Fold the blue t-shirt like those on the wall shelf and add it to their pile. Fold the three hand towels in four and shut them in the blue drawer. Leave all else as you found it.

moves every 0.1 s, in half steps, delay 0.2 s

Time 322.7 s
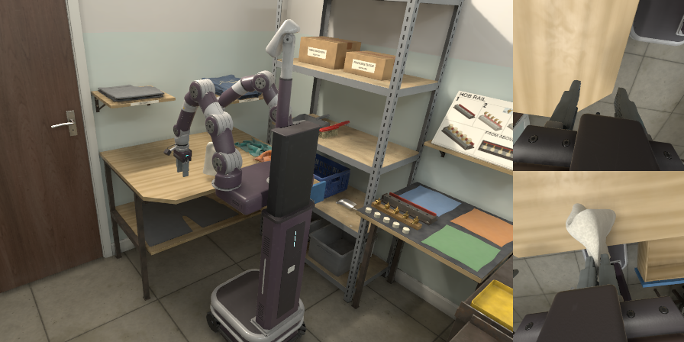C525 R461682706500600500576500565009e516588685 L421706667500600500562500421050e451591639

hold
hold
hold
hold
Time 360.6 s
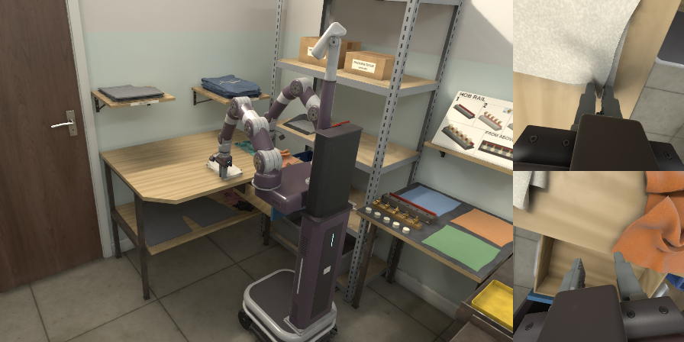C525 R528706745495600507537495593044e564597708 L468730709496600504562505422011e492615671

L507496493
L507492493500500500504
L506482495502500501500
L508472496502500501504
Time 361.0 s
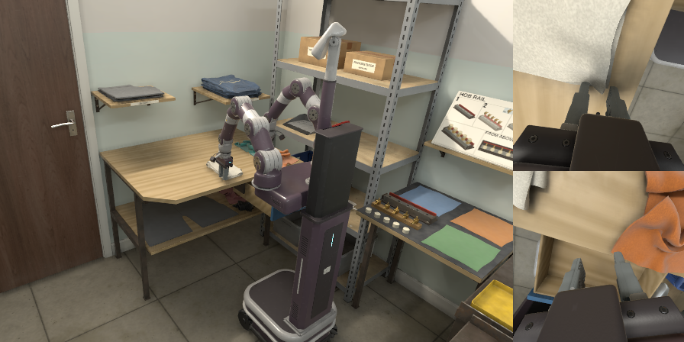C525 R528706745495600507537495593044e564597708 L470730708496600504562505422031e492614671

L508466496502500501500
L506464492502500501500
L501464481502500501500
L496464468502500501505
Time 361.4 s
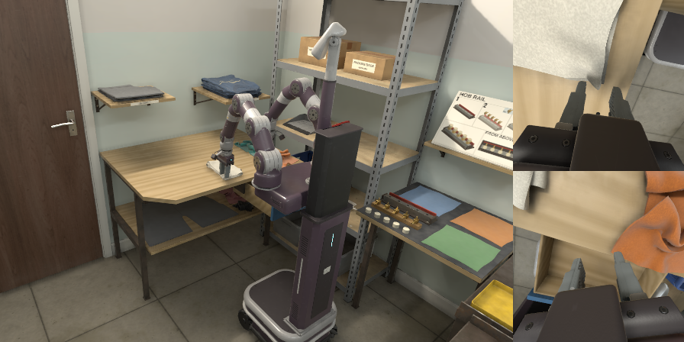C525 R528706745495600507537495593044e564597708 L471724707495600505562507422035e495609668

L492464460502500501500
L492466460
L496478475
L499490492
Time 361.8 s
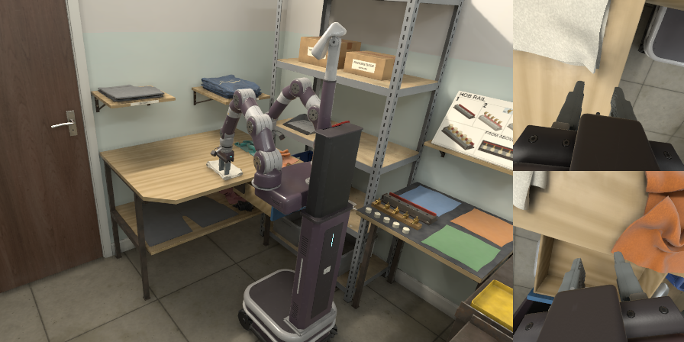C525 R528706745495600507537495593044e564597708 L470717701494600507562509422040e495602661

hold
hold
L510502510502500501500
L521506522502500501496
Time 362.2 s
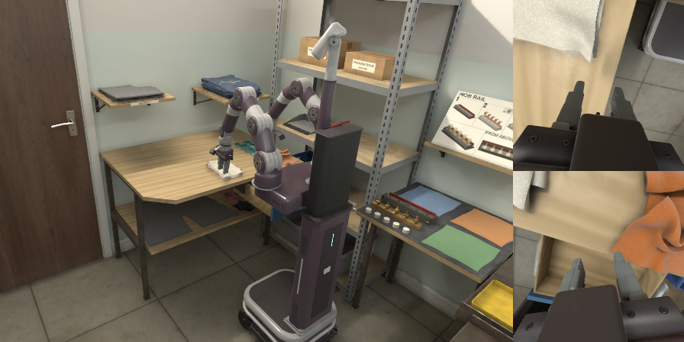C525 R528706745495600507537495593044e564597708 L469715699495600506562508422040e496601660

L532512538503500502500
L536514546503500502500
L538518550503500502500
L538522547503500502500
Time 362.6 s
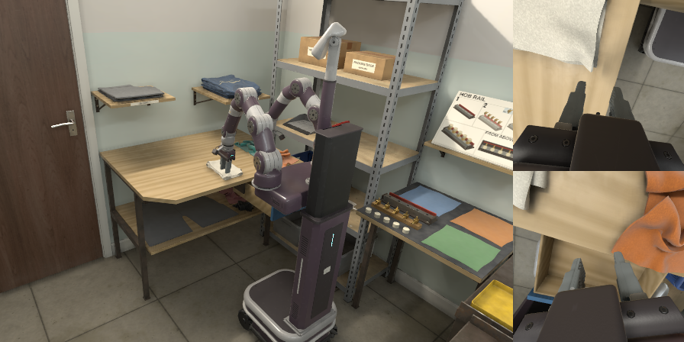C525 R528706745495600507537495593044e564597708 L474717705493599508562510422036e499604664

L534530542
L530534537504500501497
L525532527504500501500
L517524517
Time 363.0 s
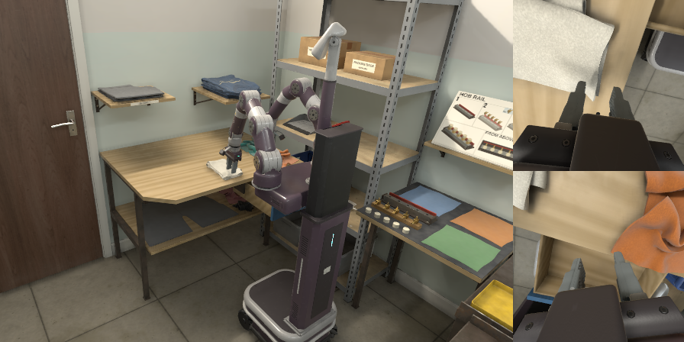C525 R528706745495600507537495593044e564597708 L481722714492599509562512422036e502610672

L508512506
L503502500
hold
hold
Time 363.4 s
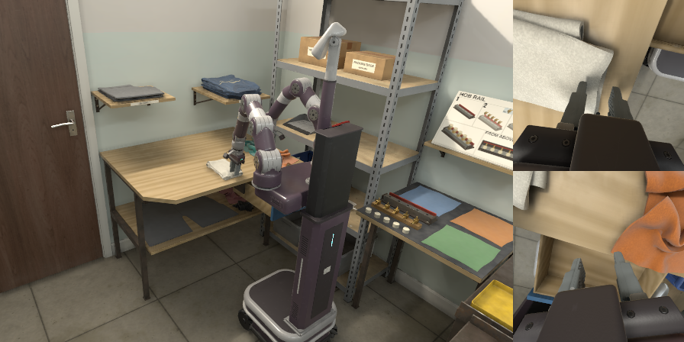C525 R528706745495600507537495593044e564597708 L484727718491599510562513423033e503612674

hold
L501498498502500501500
hold
hold
hold
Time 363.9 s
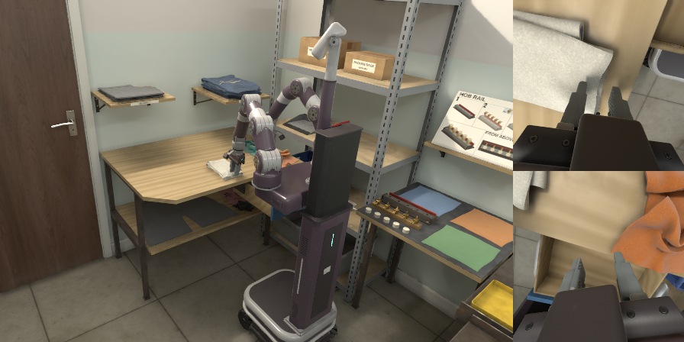C525 R528706745495600507537495593044e564597708 L484727718491599511562514423033e503612674

L499512502
L498524503
L497528500498502499500
L497522500498502499494
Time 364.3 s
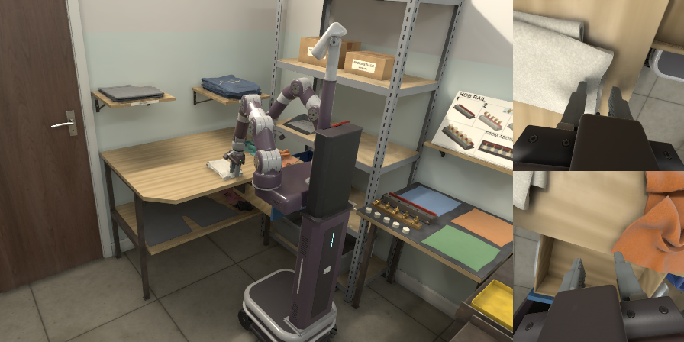C525 R528706745495600507537495593044e564597708 L484730718491599511562514423033e503614675

L497512500
L500506500500500500490
L500504500498500499500
L500504497497500498492
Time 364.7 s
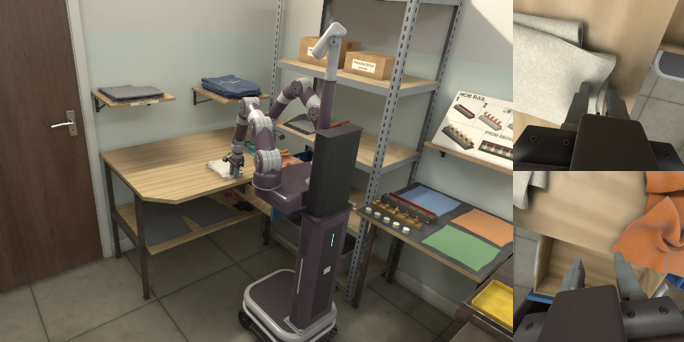C525 R528706745495600507537495593044e564597708 L483732719491599511561514422022e502617677

L498504499
L498506499498498499494
L498506499498500499500
L498506499497500498495
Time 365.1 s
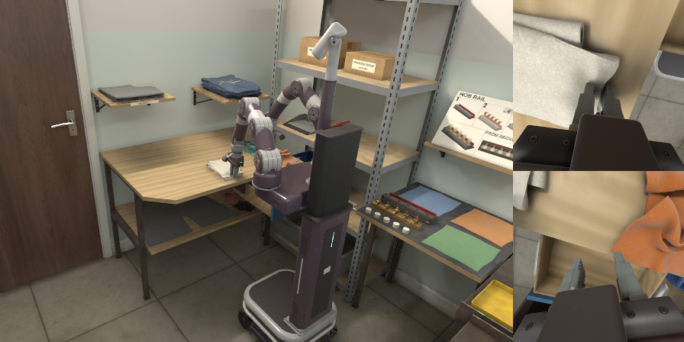C525 R528706745495600507537495593044e564597708 L483732719492599510561512422011e501617677

hold
L500506500498500496500
L499506502498500496500
L497506500497500498500
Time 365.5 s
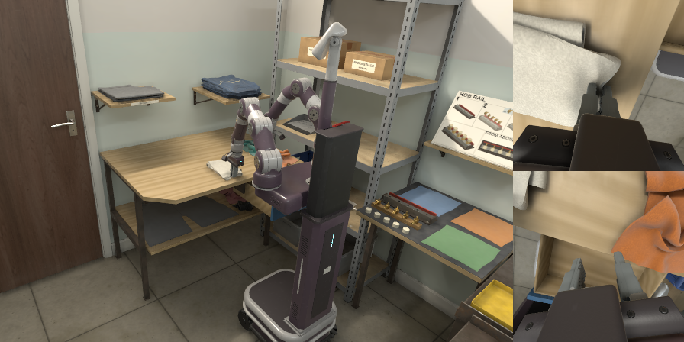C525 R528706745495600507537495593044e563597708 L483732719494599508561510422008e501617677

hold
hold
hold
hold
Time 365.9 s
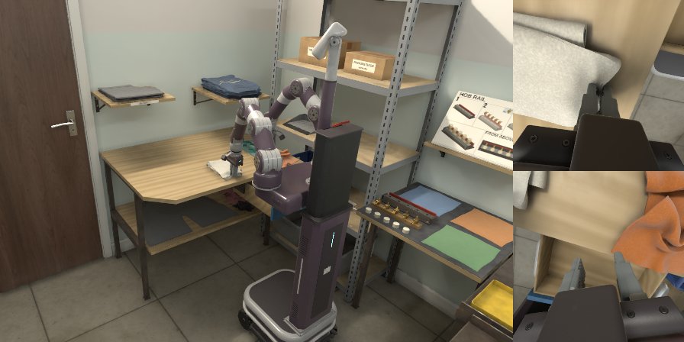C525 R528706745495600507537495593044e563597708 L482731720495600507561509422008e501618677

hold
L499494502
L497480505
L494464508502500501500
L493450510503500502500
L493442513505500503500
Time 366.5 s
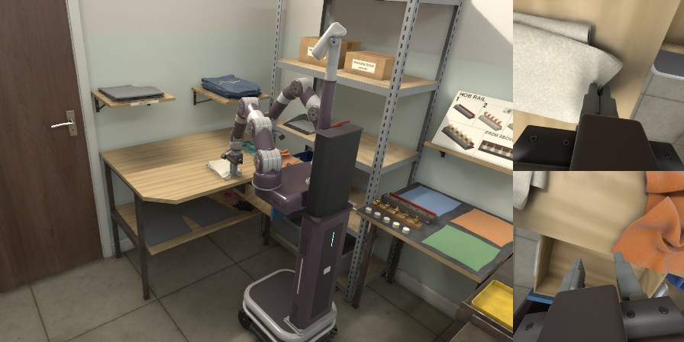C525 R528706745495600507537495593044e564597708 L481728721495600507561509422005e501616676

L492444514505500503500
L493454513505500503500
L493468510
L498484503
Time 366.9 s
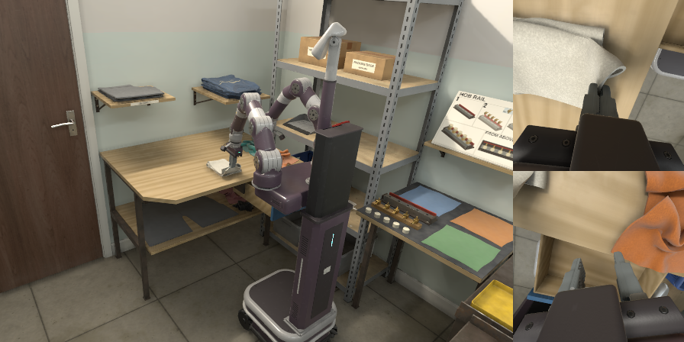C525 R528706745495600507537495593044e564597708 L480717724492599510561513422005e502609672

hold
hold
hold
hold
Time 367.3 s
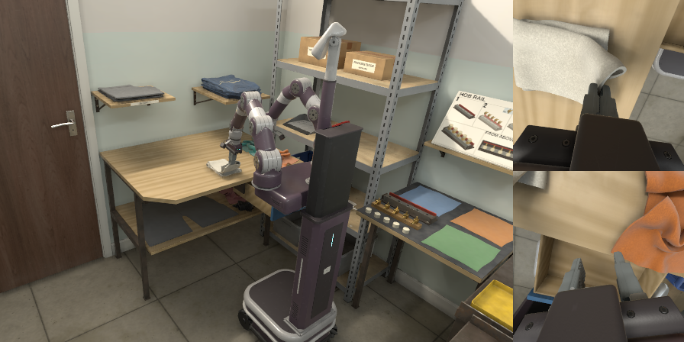C525 R528706745495600507537495593044e564597708 L479715725492599511561513422005e503609672

hold
L494482508503500502500
L487466518507500505500
L481448526510498507500
L477440533511498508500
L472436539513500509500
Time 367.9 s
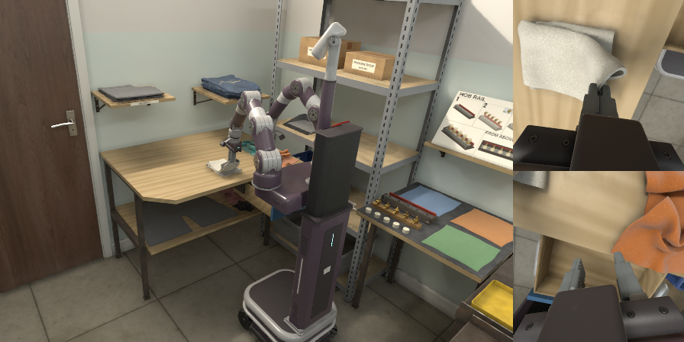C525 R528706745495600507537495593044e564597708 L477710727490599513561517422005e503606670

L469436544513500512500
L466440547517500514500
L466444552520500514500
L463450555521500515500
